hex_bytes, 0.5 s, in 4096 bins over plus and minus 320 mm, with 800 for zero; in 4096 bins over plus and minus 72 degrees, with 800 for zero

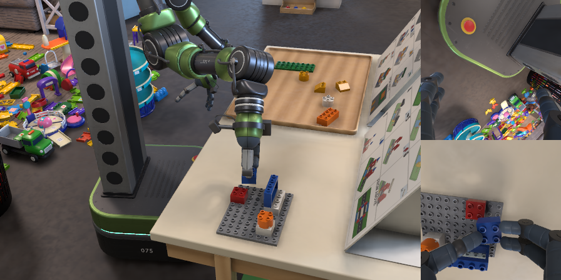R 45 667 860, -1 100 -3, 13 3 99, 21, tips 0 -19 129, 12 19 131, -12 19 131. L -129 990 1762, -50 86 -3, -80 -48 -37, 126, tips 0 75 145, 12 -74 147, -12 -74 147. Base. Camera 1478, -3 56 83, 100 6 0

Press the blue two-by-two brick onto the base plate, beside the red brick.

8846658A07FE80E8EDF308008008008008008008008008008028027FF800800800000800800800800800800800800800800800800
